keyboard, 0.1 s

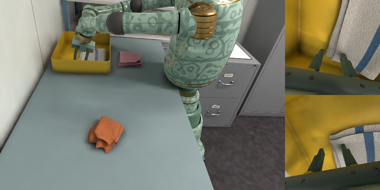R -308 592 1231, -24 97 -6, 96 24 11, 44. L -279 584 1046, -25 97 -4, 96 25 12, 44. Base. Camera 1431, 6 60 80, 99 -11 0

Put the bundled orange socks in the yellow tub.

R> a1 L> a1
